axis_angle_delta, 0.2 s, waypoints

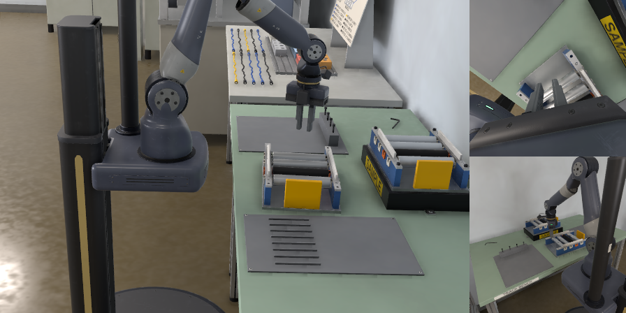R 449 44 125, 0 0 -100, 90 -44 0, 20. Base. Camera 184 -1636 756, 4 92 -40, 100 -3 4

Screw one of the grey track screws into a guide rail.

position: 5.9 8.8 -0.1; rotation: 0.01 0.01 -1.00 12.1
